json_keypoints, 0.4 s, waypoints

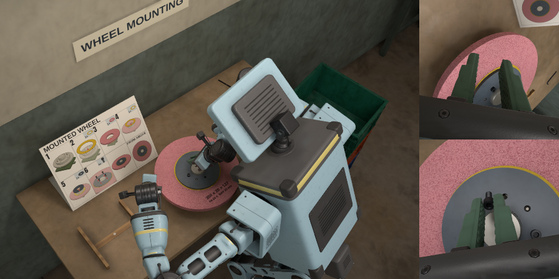R 424 86 144, 61 8 -79, 11 -99 -2, 12. L 449 303 193, 37 -46 -81, 45 -67 59, 25. Base. Camera -183 931 1733, 31 -49 -81, -79 -61 6
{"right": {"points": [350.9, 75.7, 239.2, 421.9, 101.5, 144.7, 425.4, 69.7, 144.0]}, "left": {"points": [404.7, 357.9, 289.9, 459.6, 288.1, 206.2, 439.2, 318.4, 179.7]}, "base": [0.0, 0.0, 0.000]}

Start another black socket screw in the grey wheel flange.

{"right": {"points": [352.7, 69.2, 218.6, 437.0, 95.0, 136.6, 440.8, 75.3, 136.7]}, "left": {"points": [404.8, 357.9, 290.1, 459.8, 288.1, 206.4, 439.4, 318.4, 179.9]}, "base": [0.1, 0.2, 0.001]}
